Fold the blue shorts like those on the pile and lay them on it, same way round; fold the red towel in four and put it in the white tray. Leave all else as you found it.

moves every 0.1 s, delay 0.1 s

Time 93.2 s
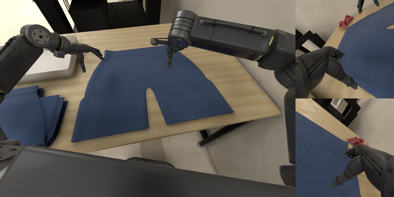C559 R527588357500600500513500599081t513490603i518589604m503589605r489590602l476588586e591544297 L444597358517598496430509429080t513510603i518411604m503410605r489410602l476412586e390571280 E508558

L530506533513520506500e520480538
L524502533514518508500e519476534
L516499532514515510500e518473530
L509495531514513511500e517472526
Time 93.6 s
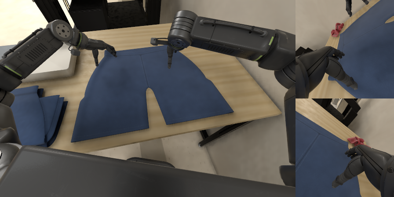C559 R526588356500600500513500599081t513490603i518589604m503589605r489590602l476588586e591543297 L453600369511599504416512447080t513510603i518411604m503410605r489410602l476412586e395565290 E508558

L502492529514511512500e515471522
L497490527513509512500e513471518
L493488523512507511500e511473515
L492488519510505510500e509477511
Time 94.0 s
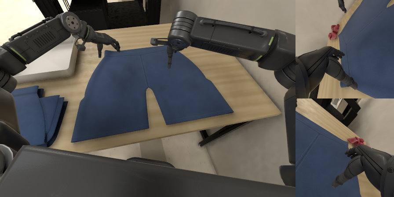C559 R526588356500600500513500599081t513490603i518589604m503589605r489590602l476588586e591544297 L454598380499598519408507461080t513510603i518411604m503410605r489410602l476412586e400556298 E508558

L492489515508503508500e508484509
L495492509505502505500e506491506
L498495505503501503500e505495505
L499498501
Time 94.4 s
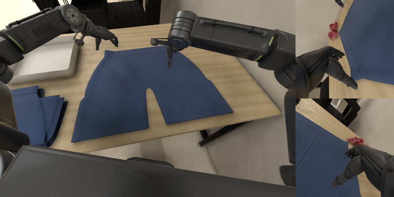C559 R526588356500600500513500599081t513490603i518589604m503589605r489590602l476588586e591544297 L451595386491596528406501467080t513510603i518411604m503410605r489410602l476412586e402549300 E508558

hold
hold
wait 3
L501498498
L502498497
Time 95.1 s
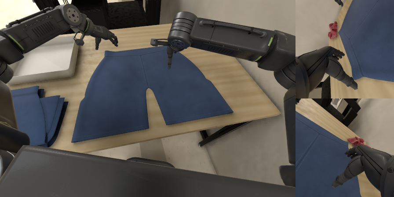C559 R526589356500600500513500599081t513490603i518589604m503589605r489590602l476588586e591544297 L450595387490595529406500467080t513510603i518411604m503410605r489410602l476412586e402549301 E508558

hold
hold
hold
R495499493500496500500t500501500i500499500m500499500r500499500l500499500e499495500 Lt500499500i500501500m500501500r500501500l500501500
R489499487500492500500t500506501i500494501m500493500r500493500l500495503e500488499 Lt500494501i500506501m500507500r500507500l500505503
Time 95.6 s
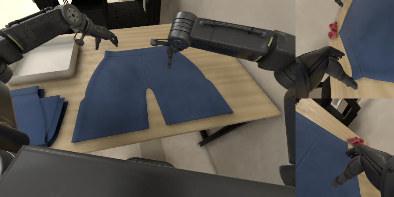C559 R526589356500600500513500599081t513490603i518589604m503589605r489590602l476588586e591544297 L451595386490595529406500467080t513510603i518411604m503410605r489410602l476412586e402549300 E508558

R482499479500487500500t500511501i500488501m500488500r500488500l500492504e501482498 Lt500489501i500512501m500512500r500512500l500508504
R477499474500483500500t500515501i500486501m500488500r500488500e499477498 Lt500485501i500514501m500512500r500512500
R474500471500480500500t500513500i500488500m500488500r500488500l501493503e498477498 L500500499t500487500i500512500m500512500r500512500l501507503
R473500470500479500500t500503500i500499500m500499500r500494500l501494502e496482499 Lt500497500i500501500m500501500r500506500l501506502
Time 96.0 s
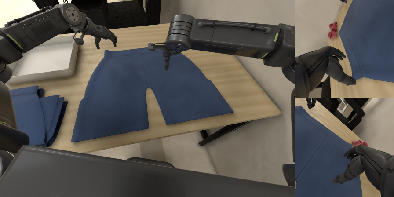C559 R521588351500600500500500600066t513500605i518577606m503579605r490579602l476581589e591538297 L451594386490595529406500467065t513500605i518423606m503421605r490421602l476419589e402549300 E508558

R472500469499480501500t501515500i500493500m500495500r500494500l500492502 L501501499t500485500i500507500m500505500r500507500l500508502
R471500469499480501500t500504500i500497500m500496500r500497500l500494501 L501501499t500496500i500503500m500504500r500503500l500506501
R470501470499480501500r500497500 L501501499r500503500
R470501470500479500500t500504499i500498500 L501502499t500496499i500502500
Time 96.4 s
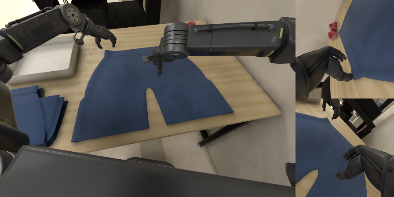C559 R510588339500600500473500596045t513512605i518569606m503571605r490571602l477571592e589533297 L451595386490595529406500467045t513488605i518431606m503429605r490430602l477428592e402549301 E508558

R470501470500479500500t500498500i500499500m500498500 L501502499t500502500i500501500m500502500
R470501470500479500500 L501502499
R469501470500479501500 L501502499
R469502471500480501500 L501503498
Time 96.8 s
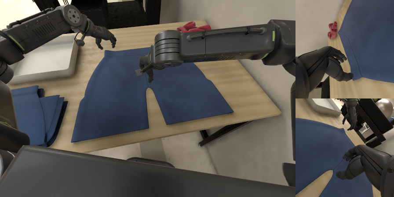C559 R499589329501600500449500586045t513511605i518568606m503569605r490570602l477571592e585534299 L451596386490595529406500467045t513489605i518432606m503431605r490430602l477429592e402549301 E508558

R468502471500480501500 L500503498
R468502471500480500500i500501500 L500503499
R467502471500479500500 L500503499
R467502471499479500500 L501503499
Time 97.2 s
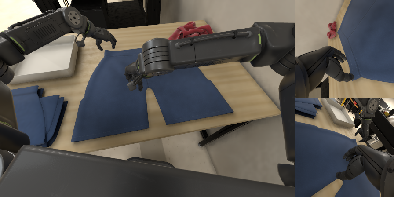C559 R489590320500600500432500574046t513510605i518568606m503569605r490570602l477571592e580535301 L451597386490595529406500467046t513490605i518432606m503431605r490430602l477429592e402550300 E508558

R467503471499479501500 L501503499
R467503472500480501500 L501504499
R467503472500480501500 L501504499
R467503472500480501500 L501504499
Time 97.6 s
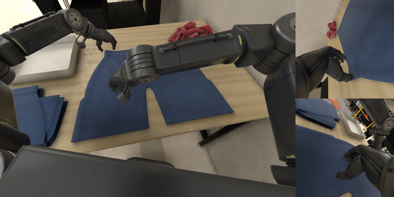C559 R476591310501600500415500552047t513510605i518569606m503569605r490570602l477571592e570537304 L451599386490595529406500467046t513490605i518432606m503431605r490430602l477429592e402551301 E508558

R466504472500479500500 L501504498
R466504472500479501500 L501505498
R466505472500480501500 L501505498
R465506472500480501500e467521502 L501505499
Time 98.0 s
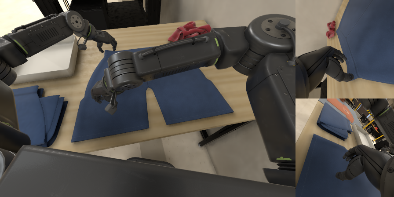C559 R466592301501600500405501532047t513510605i518569606m503569605r490570602l477571592e562538305 L451600386490595529406500467046t513490605i518432606m503431605r490430602l477429592e403551301 E508558

R465512472500480500500e466537501 L501505499e503501503
R464519472500481500500e465547498 L501507499e502499502
R466524475500482501500e465546495 L501507499e503500502
R469526477500484501500e467545491 L500508499
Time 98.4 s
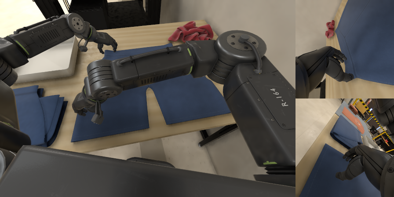C559 R453596292501600500400501509047t513510605i518569606m503569605r490570602l477571592e550548305 L451603386490595529406500467046t513490605i518432606m503431605r490430602l477429592e403552301 E508558

R474522481500487501500e473534491 L500506499
R481518485500490501500e479528491 L501504499
R489511491e488517494
Re495509497 L501501498
